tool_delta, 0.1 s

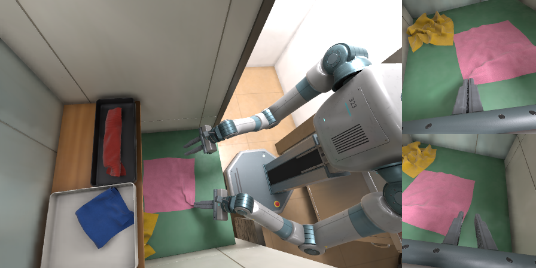R 39 956 328, -65 75 -15, -22 0 98, 29. L 100 1014 68, -66 75 3, 4 -1 100, 2. Base. Camera 1850, 11 91 40, 99 -12 0

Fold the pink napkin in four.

L501501500500500500498 B500500500
